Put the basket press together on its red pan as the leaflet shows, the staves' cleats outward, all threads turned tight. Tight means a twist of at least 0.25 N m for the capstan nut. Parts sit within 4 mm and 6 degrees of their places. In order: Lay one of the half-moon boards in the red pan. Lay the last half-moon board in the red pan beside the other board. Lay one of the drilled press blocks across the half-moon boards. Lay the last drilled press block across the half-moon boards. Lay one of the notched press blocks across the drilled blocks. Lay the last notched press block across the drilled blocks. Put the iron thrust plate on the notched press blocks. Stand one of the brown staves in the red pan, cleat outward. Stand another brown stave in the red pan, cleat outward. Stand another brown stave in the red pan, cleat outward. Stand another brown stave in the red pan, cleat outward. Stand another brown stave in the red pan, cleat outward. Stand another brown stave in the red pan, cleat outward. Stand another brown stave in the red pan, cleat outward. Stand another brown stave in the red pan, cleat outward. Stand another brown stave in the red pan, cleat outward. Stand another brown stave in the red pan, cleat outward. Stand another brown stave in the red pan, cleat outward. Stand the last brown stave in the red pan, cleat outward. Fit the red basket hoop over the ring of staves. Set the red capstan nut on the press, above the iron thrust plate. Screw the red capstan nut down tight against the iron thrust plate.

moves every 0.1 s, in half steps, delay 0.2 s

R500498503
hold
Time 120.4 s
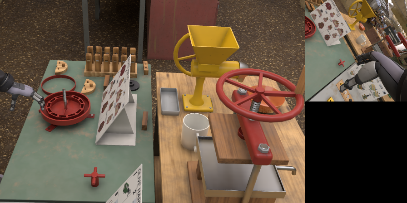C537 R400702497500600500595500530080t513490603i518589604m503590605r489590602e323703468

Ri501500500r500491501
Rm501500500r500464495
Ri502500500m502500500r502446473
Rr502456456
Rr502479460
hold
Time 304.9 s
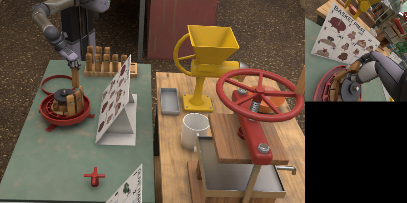C537 R415745632505600507588499452018t513518605i513561605m505537558r492535551e360706705

hold
hold
hold
hold
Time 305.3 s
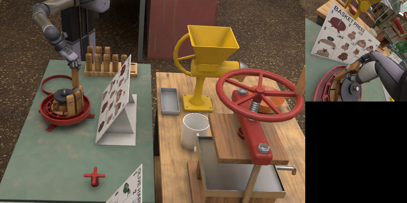C537 R415745632505600507588499452018t513518605i513561605m505537558r492535551e360706705

hold
hold
hold
hold
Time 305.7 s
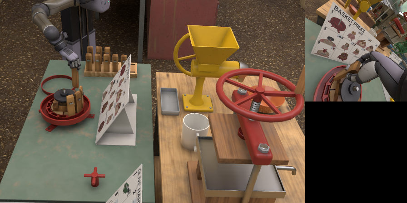C537 R415745632505600507588499452018t513518605i513561605m505537558r492535551e360706705

hold
hold
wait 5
R497532494504500499500
R494566487509500498500
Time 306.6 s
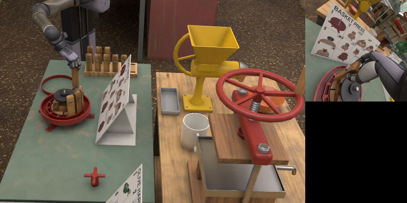C537 R415745632505600507588499452018t513518605i513561605m505537558r492535551e360706705

R492588485
R496584490
R499558496
hold
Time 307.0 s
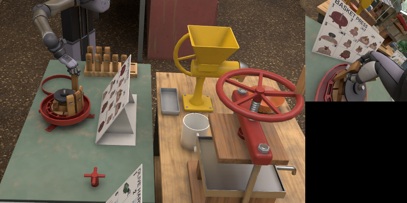C537 R414756630506599511588500452018t513518605i513561605m505537558r492535551e362706703

R500512503
R503506503
R503510503
R501512501
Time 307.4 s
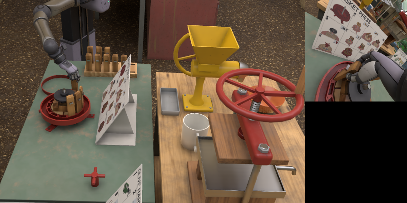C537 R414762630506599511588500452018t513518605i513561605m505537558r492535551e363707702

R501514501
R501512501
R501508501
hold
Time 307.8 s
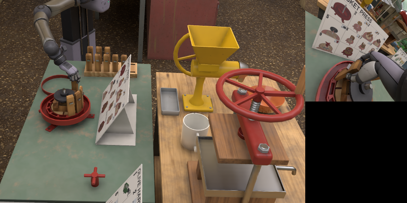C537 R414764630506599511588500452018t513518605i513561605m505537558r492535551e364707702

R501502501
hold
hold
hold
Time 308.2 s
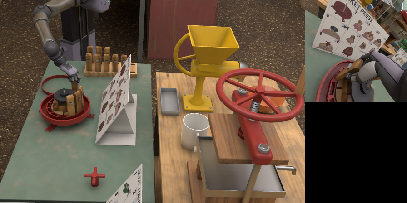C537 R414764630506599511588500452018t513518605i513561605m505537558r492535551e364707702

R501478501
R501456501
R503440503
R503434506
R508432512
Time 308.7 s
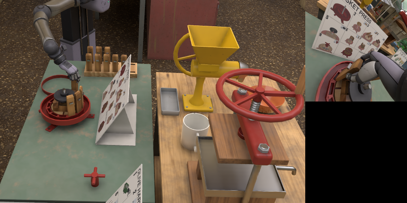C537 R414761629506599511588500452018t513518605i513561605m505537558r492535551e363707702

R508434515
R508452515
hold
hold
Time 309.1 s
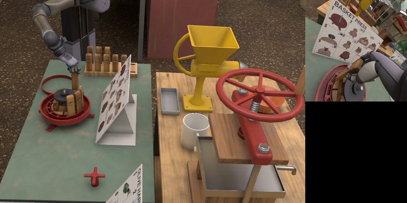C537 R415749631506599511588500452018t513518605i513561605m505537558r492535551e361705704

hold
hold
hold
hold
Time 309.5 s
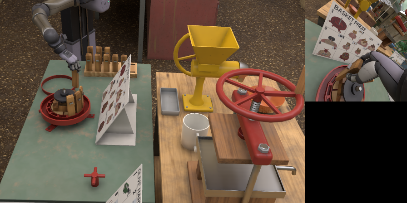C537 R415748632506599511587500452018t513518605i513561605m505537558r492535551e361705704

hold
hold
hold
hold
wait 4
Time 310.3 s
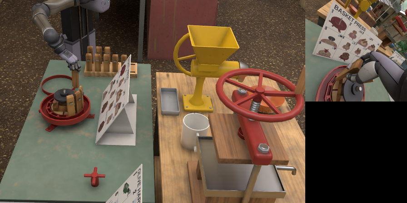C537 R415748632506599511588500452018t513518605i513561605m505537558r492535551e361705704

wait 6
R496532493504500496500
R494566484507500493500
R494588484507500493500
R496586490
R499558499
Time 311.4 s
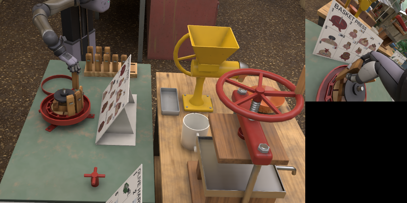C537 R415754630509599513588499452018t513518605i513561605m505537558r492535551e364706702

hold
R500510503
R501506501
R501510501
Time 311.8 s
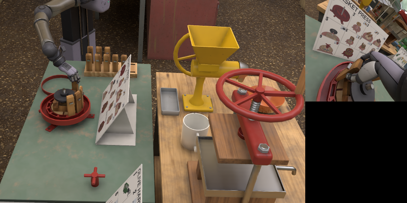C537 R414764629510598515588498452018t513518605i513561605m505537558r492535551e365707701

R501510501
R501512501
R501512501
hold
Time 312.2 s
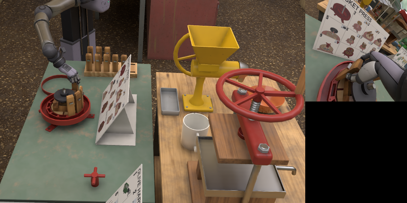C537 R414766629510598514588498452018t513518605i513561605m505537558r492535551e365707701

hold
hold
hold
R500510503
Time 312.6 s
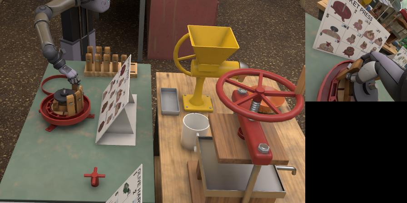C537 R414767629510598514588498452018t513518605i513561605m505537558r492535551e366707700

R500520503
hold
R501510501t501503500i500497500
Rt500501500i500499500
Rt500499500i500501500
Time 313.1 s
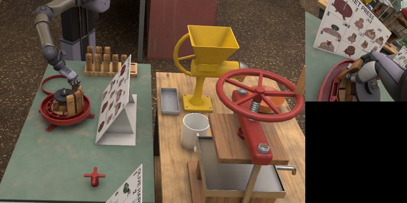C537 R414770629510598515588498452018t513517605i513561605m505537558r492535551e366707700

Rt500498500i500502500
Rt500496500i500503500
Rt500495500i500504500
Rt500495500i500505500m500500502r500500502
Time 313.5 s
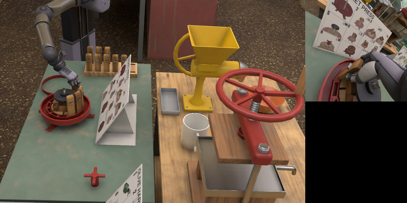C537 R414770629510598514588499452021t514516605i513562606m505537558r492535551e366707700

Rt499497500m500500503r500499503
Rm500500503r500499503
Rm500500502
Rr500500501
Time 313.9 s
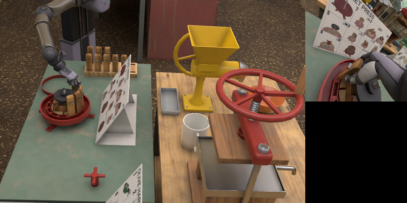C537 R414770629510598514588498452028t513511605i513567606m505536560r492534554e366707700

Rm500500501r500500501
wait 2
R501478501
R501456501
R503440503
R501434504e488500508
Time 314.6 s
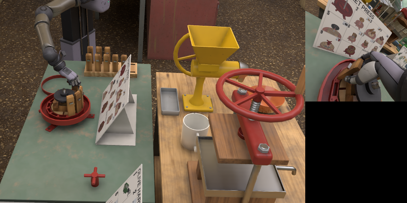C537 R414769629510598515588498452029t513511605i513568606m505536562r492534555e366707700

R503434503
R501438501
R501456501
hold
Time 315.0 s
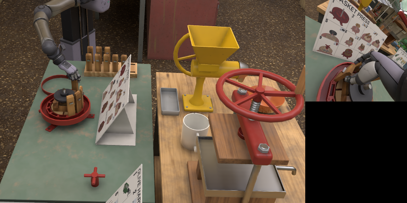C537 R414758629510598514588498452029t513511605i513568606m505536562r492534555e364707702

hold
hold
R501498501
hold
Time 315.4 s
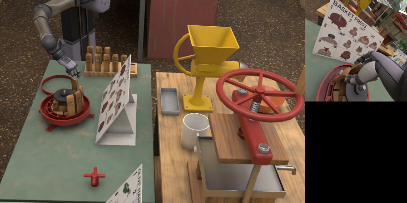C537 R414754629510598514588498452029t513511605i513568606m505536562r492534555e364706702

Ri500501500m500500501
Rt500495500i501507501m500501510
Rt500488500i504513500m499511528
Rt500482499i505518499m499537540
Rt500483498i505513499m500549532
Ri504509498m501541515
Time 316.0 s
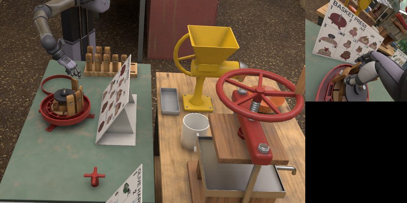C537 R414754629510598514588498452050t513500605i516580606m504546590r492534555e364706702

Rm501523502
Rm501509499
hold
hold
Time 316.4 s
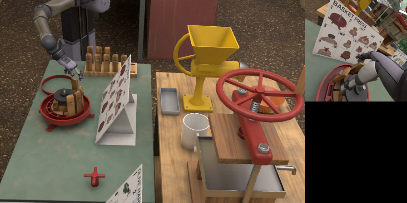C537 R414754629510598514588498452080t512490603i520589604m505588606r492534555e364706702

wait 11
R503496503t500502501i500499501m500499500
R504478510500496500500t500507501i500492501m500495500
R503464524500490500500t500512501i500488501m500491500
R507466561499468501500t500512501i500487500m500488500
R511482601497444503500i500489500m500488500
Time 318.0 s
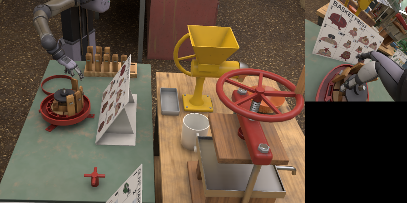C537 R414753630510598515588498453080t512492604i520584605m505587605r492534555e363706702

R515504635494414503500t500505500i500488500m500488500
R517516655490392501500t500512500i500487500m500482500
R517526666490374498500t499513499
R515530671490366498500t500512500i500492500m500490500
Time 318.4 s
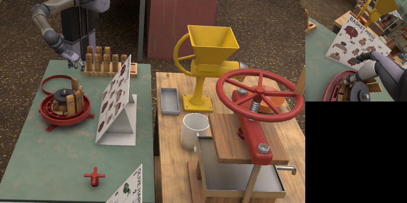C537 R416751646503599514599499484053t513505606i520569605m505572605r492534555e358708708

R512530670492364497500t500509499i500494500m500495500e489510515
R512530670493364495500t501506499i500496500e492510512
R512530670495366491500
R512530670496368490500
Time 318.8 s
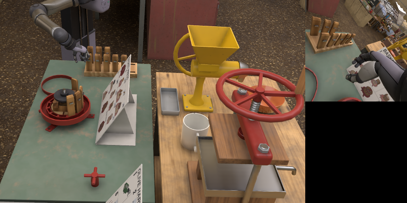C537 R418756673495600507584500554027t512518605i520559605m505558605r492534555e355710711

R511528663499378490500
R509528649500390492500
R506532614500418494500
R504536575502446496500
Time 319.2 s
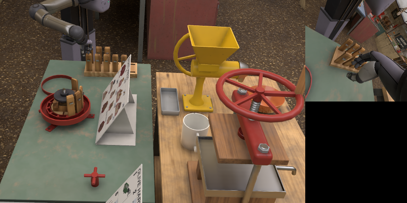C537 R420760699498600500527500596024t513521605i520558605m505558605r492534555e355709711

R503528538
R502516517501488499500
hold
hold
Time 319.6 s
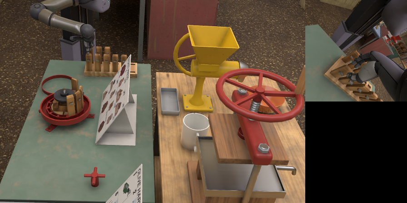C537 R421766711500600500497500600024t513521605i520558605m505558605r492534555e356708709

hold
hold
R501514501t500502500i500499500m500499500
R501530501r500500499
R501542501t500501500r500501500
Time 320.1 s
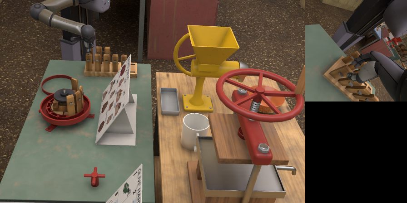C537 R421766712500600500496500600024t513521605i520558605m505558605r492534555e357708709

R501542501t500502500i500499500m500499500r500500499
R500530500t500502500i500497500m500497500r500500501
Ri500499500m500499500r500499500
Ri500498500m500498500r500500501
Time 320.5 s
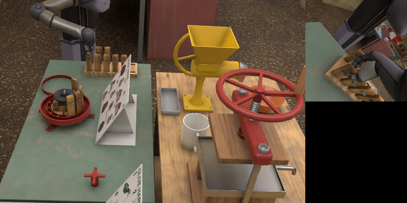C537 R421773712500600501496499600021t513523605i520556605m505556605r492534555e358708708

Rt500502500r500500499
Rt500503500i500497500m500497500r500501500
Rt500505500i500495500m500495500
Rt499505500i500495500m500495500r500500501
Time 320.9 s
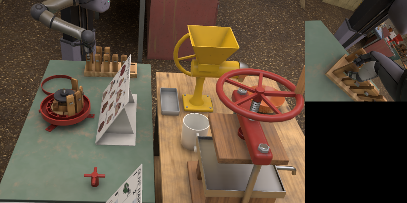C537 R421774712500600500496500600016t513525605i520554605m505554605r492534555e358708707

Rt499505500i500495500m500495500
Rt499500500m500499500
Rt500503499i500499499m500499499r500500499
hold
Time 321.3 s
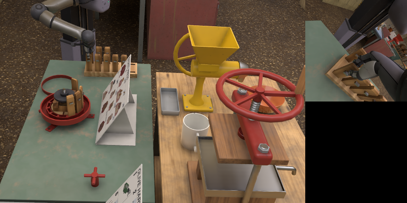C537 R421774712500600500496500600009t512528605i520549606m505550606r492534556e358708708

Rt501504499r500500498
hold
hold
R501492501
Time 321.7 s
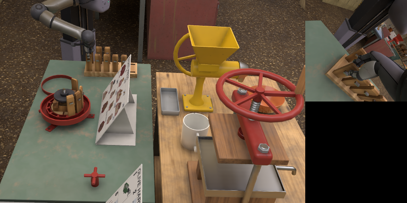C537 R421774712500600500496500600009t513528605i520550605m505550605r492534554e358708708

R501484501
R501474501
R503464503
R504442502
R503424497500506500500
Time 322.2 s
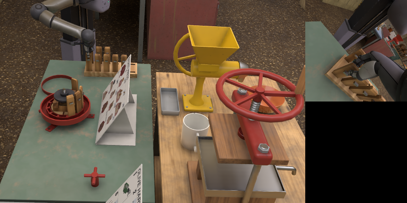C537 R421771712500600500496500600009t513528605i520550605m505550605r492534554e357708708

R506418483500530500500
R509424465500560500500
R512442448500594500500e468522548
R514458433500616500500e466526555
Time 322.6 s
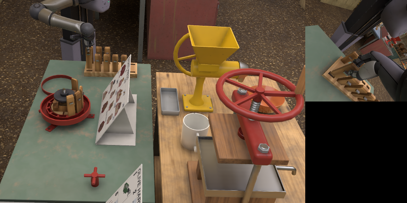C537 R421760710500600500504500600009t513528605i520550605m505550605r492534554e354709712

R516472426500630500500e469528558
R516480420500634500500
R515486413500636500500
R516490404500636500500
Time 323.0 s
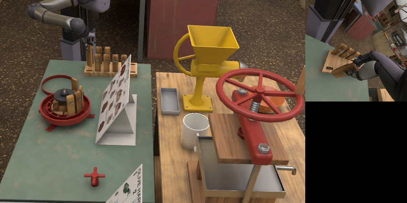C537 R423753699500600500563500577009t513528605i520550605m506550605r492534554e349713721

R513494393500636500500e488500525
R512496380500636500500e495494507
R510500366499636501500e503488486
R508502357497636500500e514480465
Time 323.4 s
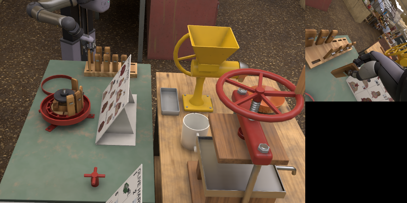C537 R425751683500600501599500511009t513528605i520550605m506550605r492534554e347713726

R506500359497636500500e522478450
R506492367497636500500e535484438
R504484380496636501500
R503476391496636501500
